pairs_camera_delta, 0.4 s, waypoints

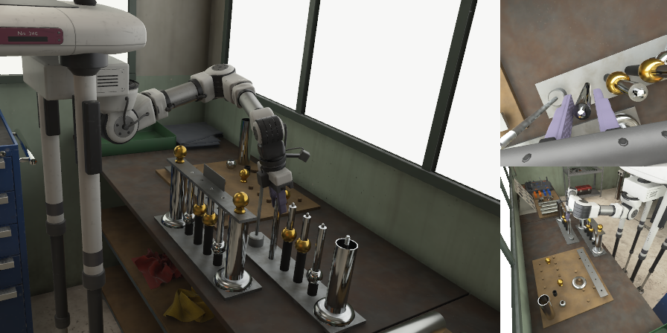R 78 105 1324, 14 88 46, 41 37 -84, 29. Base. Camera 1563, 9 -93 -36

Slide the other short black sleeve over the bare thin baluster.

position x=+2 y=-11 z=-3 rotation rx=-0.1 ry=+0.0 rz=+0.0 grip=+15 | base forward=+0 left=+0 turn_left=+0.0
